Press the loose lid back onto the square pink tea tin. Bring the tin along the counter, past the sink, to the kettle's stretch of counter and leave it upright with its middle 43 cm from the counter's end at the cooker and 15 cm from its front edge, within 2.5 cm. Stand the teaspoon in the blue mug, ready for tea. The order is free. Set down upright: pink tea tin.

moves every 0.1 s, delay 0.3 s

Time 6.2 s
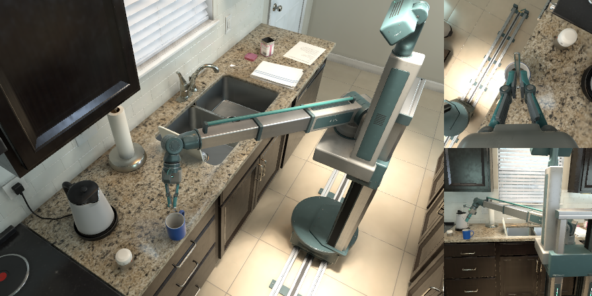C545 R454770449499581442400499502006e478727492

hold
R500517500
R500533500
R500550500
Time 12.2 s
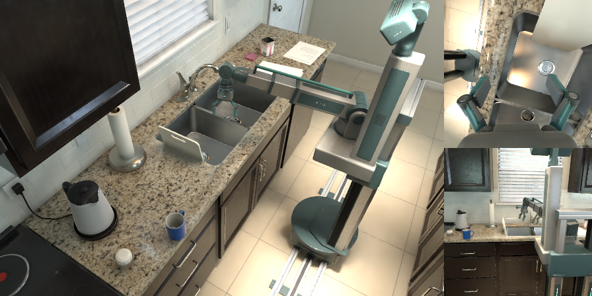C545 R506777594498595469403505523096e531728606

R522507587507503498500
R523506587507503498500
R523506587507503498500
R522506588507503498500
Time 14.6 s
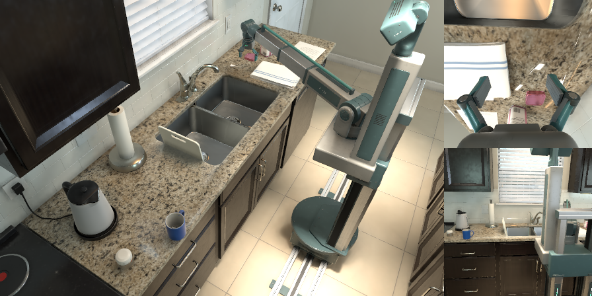C545 R545792759507600507411503546096e555738734

R513516581506504499500
R510520567505503499500
R508522549504502499500
R504517529
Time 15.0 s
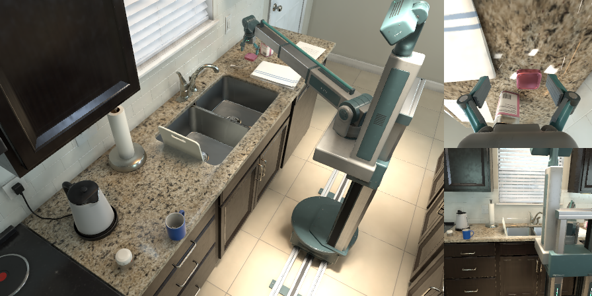C545 R550796786509599513413502550096e557742757

hold
hold
hold
hold
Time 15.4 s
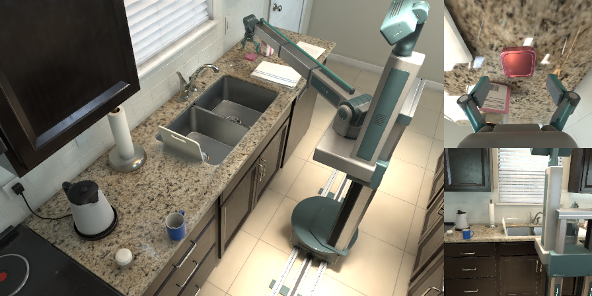C545 R553803804511598517415500552096e558747772

R500501500
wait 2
R501513500
R501525500
R502532501
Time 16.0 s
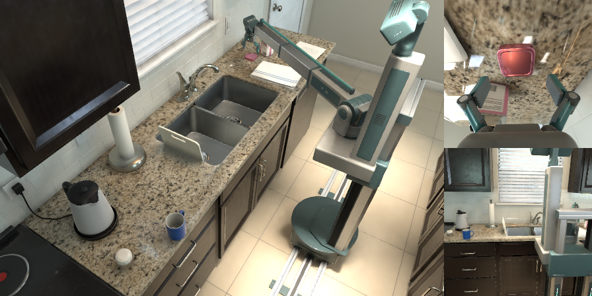C545 R553804805511598517415500552096e558749773

R501531501
R501526501
R501521500
R501513500
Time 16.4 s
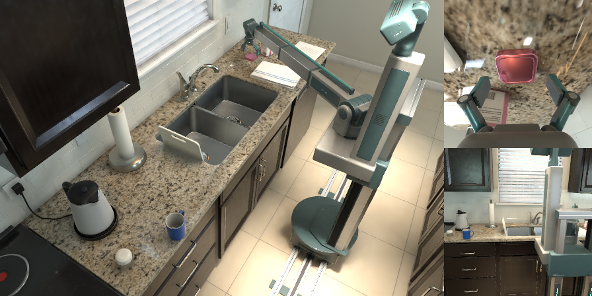C545 R553811806511598517415500552096e559754773

hold
hold
R500501500
hold
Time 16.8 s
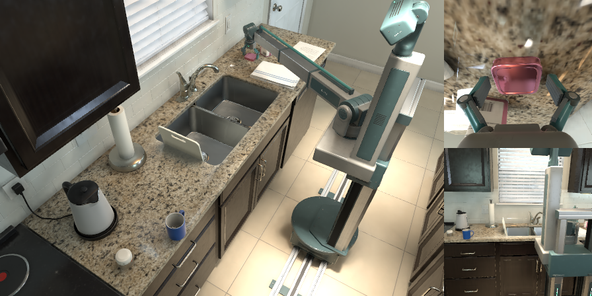C545 R553817806511598517415500552096e559760774

hold
R500500500500500500460
R500500500500500500460
R500500500500500500460
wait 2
R500500500500500500460
R500500500500500500460
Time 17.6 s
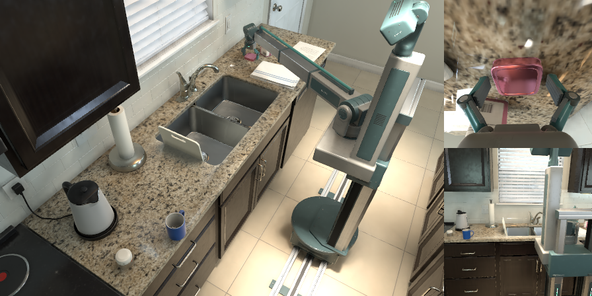C545 R553817806511598517415500552096e559761774

R500500500500500500490
R500498500500500500490
R500489500500500500490
R500476501500501500500
